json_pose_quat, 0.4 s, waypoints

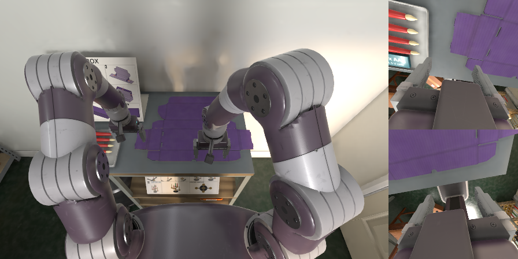R 345 -59 135, 0 0 -100, 0 -100 0, 94. L 440 263 95, 0 0 -100, 0 -100 0, 94. Base. Head 0 55. Camera 14 1 768, 57 0 -82, 0 -100 0
{"right": {"position": [0.345, -0.059, 0.135], "rotation": [0.001, 1.000, 0.000, -0.001], "gripper": 0.094}, "left": {"position": [0.440, 0.263, 0.095], "rotation": [0.001, 1.000, 0.000, -0.001], "gripper": 0.094}, "base": [0.000, 0.000, 0.000], "head": [0.001, 0.961]}

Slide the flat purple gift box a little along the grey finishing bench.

{"right": {"position": [0.376, -0.087, 0.124], "rotation": [0.006, 0.994, 0.105, 0.003], "gripper": 0.067}, "left": {"position": [0.462, 0.260, 0.089], "rotation": [-0.003, 0.992, -0.126, 0.003], "gripper": 0.063}}
